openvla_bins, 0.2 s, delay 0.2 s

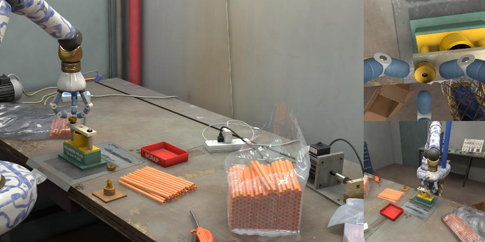R -344 -13 1852, -2 95 32, 6 32 -95, 37, tips 0 -26 133, 22 14 132, -23 13 132. Base. Camera 718, 2 -95 -32

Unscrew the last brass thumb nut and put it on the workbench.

128 129 129 128 128 128 66 128 128 128 128 128 128 128 128 128 128 128 128
